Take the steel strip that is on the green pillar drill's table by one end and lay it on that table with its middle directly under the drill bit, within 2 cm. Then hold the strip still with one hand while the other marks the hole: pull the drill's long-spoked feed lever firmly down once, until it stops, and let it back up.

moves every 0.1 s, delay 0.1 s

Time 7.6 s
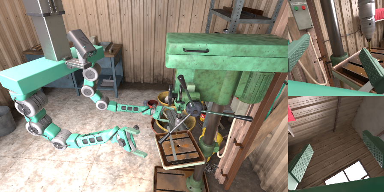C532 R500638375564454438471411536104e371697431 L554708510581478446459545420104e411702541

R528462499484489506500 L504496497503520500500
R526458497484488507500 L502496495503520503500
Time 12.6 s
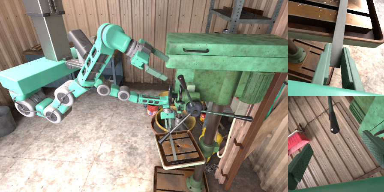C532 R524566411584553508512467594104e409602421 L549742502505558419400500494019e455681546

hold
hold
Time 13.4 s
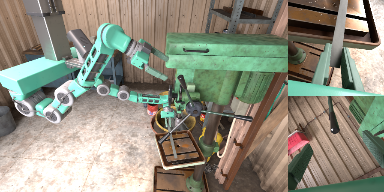C532 R524566411584553508512467594104e409603421 L549740502504557418400500494019e455680546

R522513501500501500460 L508502507499495500500
R533521502501500500460 L511505511499493500500
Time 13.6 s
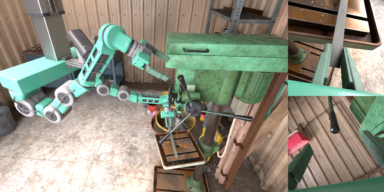C532 R526567411584553507513467594104e409602421 L550740502507557418400500492019e455680546

R536522502 L512506512500492500500
R534522502500500500460 L510508509500494500500
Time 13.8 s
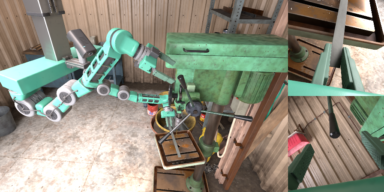C532 R535573412584553508512467593090e412602422 L553741506512557419401500485019e454681547

R528518502500500500460 L506509506499497500500
R522513501500500499463e510502501 L504508504e504499502
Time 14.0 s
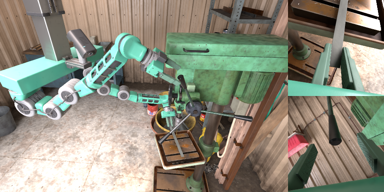C532 R541577412584554508513467594073e414600422 L554743507514557419401499483019e455680548

R515509501 L502506502499499499500
R507505501
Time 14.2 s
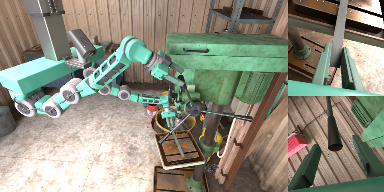C532 R544579412584553508512467594055e416601422 L555744508514557419402500482019e456681548

R502501500
hold
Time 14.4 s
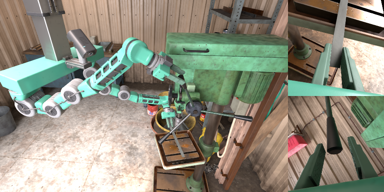C532 R545579413585553508512467594045e416601422 L554745507515557419402500482019e455681548

R501500499500500500460
R500499500500500500460
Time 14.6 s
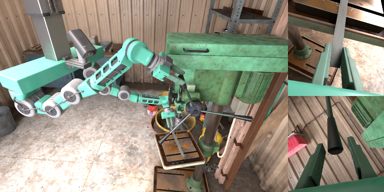C532 R545579412585553508512467594040e416601422 L555745507515557419402500482019e455681548

R500500500500500500460
hold
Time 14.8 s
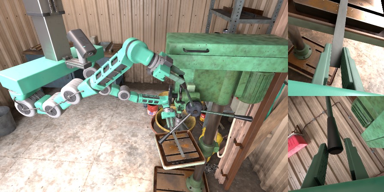C532 R545579412585553508512467594028e416601422 L555745507515557419402500482019e455681548

hold
hold
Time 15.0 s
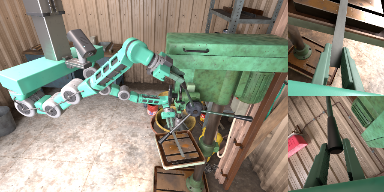C532 R545579412585553508512467594026e416601422 L555745507515557419402500482019e455681548

hold
hold
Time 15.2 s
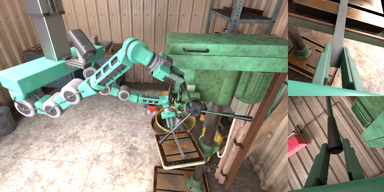C532 R545579412585553508512467594026e416601422 L555745507515557419402500482019e455681548

hold
hold
R491504502500499500500
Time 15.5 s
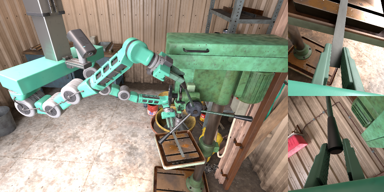C532 R545579412585553508512467594026e416601422 L555745507515557419402500482019e455681548

R482510503500497500500
R471518505500494500500e500549494 Le501500500
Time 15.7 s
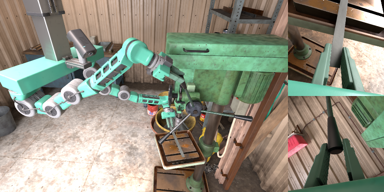C532 R544579412585553508512467594026e416603422 L555745507515557419402500482019e455681548

R465524506500493501500e497553493 Le500499500
R461532507500491501500
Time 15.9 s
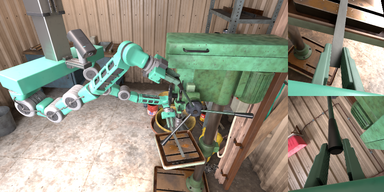C532 R539582413585552510509467594026e416612421 L555745507515557419402500482019e455681548

R460538507499490502500
R462543507498490502500
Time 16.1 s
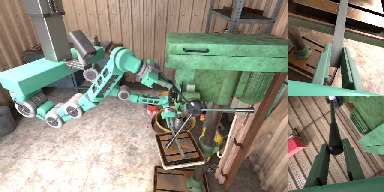C532 R529590414584552515503468595026e413630419 L555745507515557419402500482019e455681548

R465548507497490502500
R469552506497490502500
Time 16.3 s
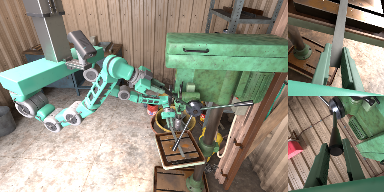C532 R521599415583553519498470595026e409641419 L555745507515557419402500482019e455681548

R474555506496490502500
R479558505495491501500
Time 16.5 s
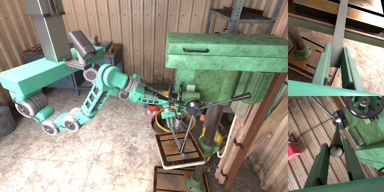C532 R515609416581554522492472596026e405650418 L555745507515557419402500482019e455681548

R485559505494492501500
R491561504493492502500
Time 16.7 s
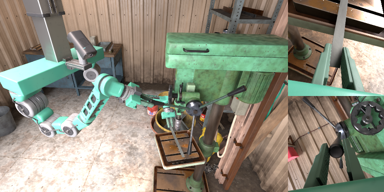C532 R511620416580555524488476596026e400660419 L555745507515557419402500482019e455681548

R496562503493492502500
R502563503493493502500
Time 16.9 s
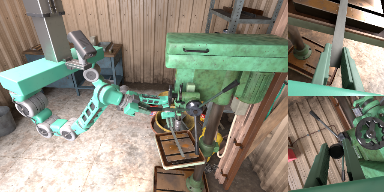C532 R509628416579556525485479597026e398663420 L554745507515557419402500482019e455681548

R507561502492494502500
R510553501493496501500
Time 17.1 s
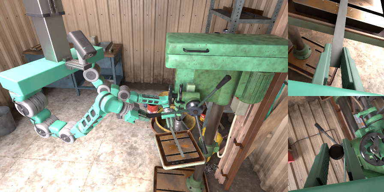C532 R509643416577558525480485597026e393673421 L554745507515557419402500482019e455681548

R512544501494497501500 L502499501500500500500
R512534501495497501500
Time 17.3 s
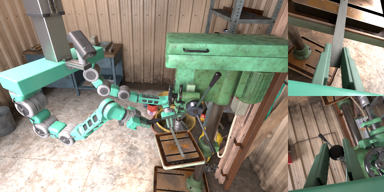C532 R510653416577560523478490597026e392676422 L554745507515557419402500482019e455681548

R511527502496497501500
R510521502497498501500
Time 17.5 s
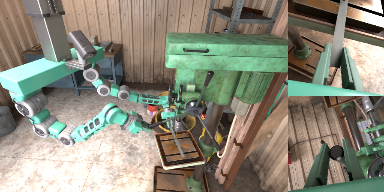C532 R512660416576561522477493597026e391678423 L554745507515557419402500482019e456681548

R509517502
R509515502498499501500
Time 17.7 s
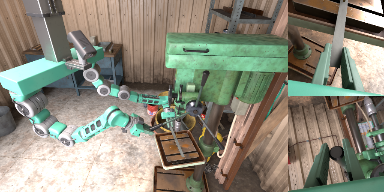C532 R513662416576561521477495597026e391679423 L554745507515557419402500482019e456681548

R509516502498499501500
R509516502
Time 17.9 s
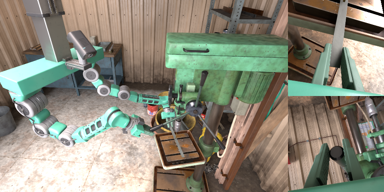C532 R514663416576561521477495597026e391679423 L554745507515557419402500482019e456681548

R509515502498499501500
hold
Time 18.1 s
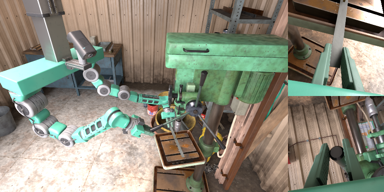C532 R514663416577561521477495597026e391679423 L554745507515557419402500482019e456681548

hold
R503503503500499502500
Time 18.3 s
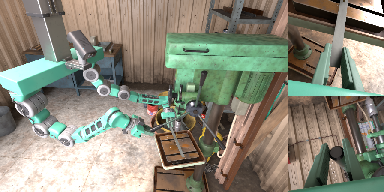C532 R514663416577561521477495597026e391679423 L554745507515557419402500482019e456681548

R498490503502499502500
R493475504504500501500
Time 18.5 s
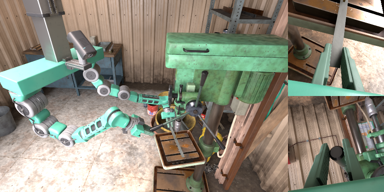C532 R513661416576562522477494597026e392678423 L554745507515557419402500482019e455681548

R490460505507501499500
R491448505508502498500e510483494 Le500499500
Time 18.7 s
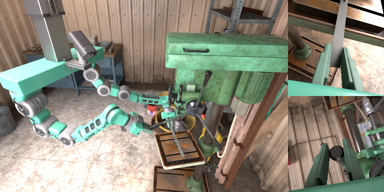C532 R510654416575561524477490597026e392675422 L555745507515557419402500482019e456681548

R494446504508504498500
R499446503507505499500
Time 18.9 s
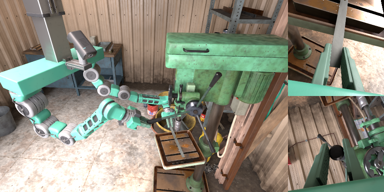C532 R508643416576559526479485597026e395671420 L555745507515557419402500482019e456681548

R503445502507505499500
R508445502506506498500
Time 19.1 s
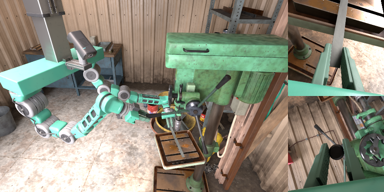C532 R508635417577558527481481596026e396668420 L555745507515557419402500482019e456681548

R512446501506506498500
R517448500505507499500
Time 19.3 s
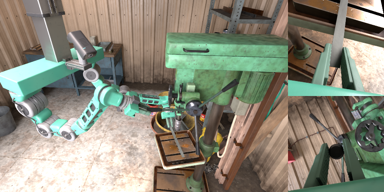C532 R510622416579556526485476596026e401658418 L554745507515557419402500482019e456681548

R521449499505507499500
R525451499504508499500
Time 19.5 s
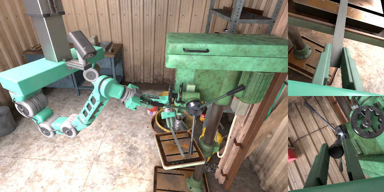C532 R514611416580555525490472595026e405649418 L554745507515557419402500482019e456681548

R529454498503508499500
R533456497503508499500
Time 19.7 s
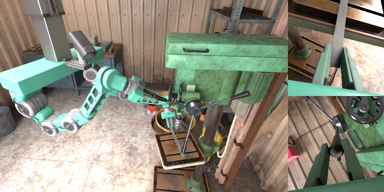C532 R519602415581554522495469595026e408640418 L554745507515557419402500482019e456681548

R536459496502509499500
R539463496501509499500e518453505 Le499500500
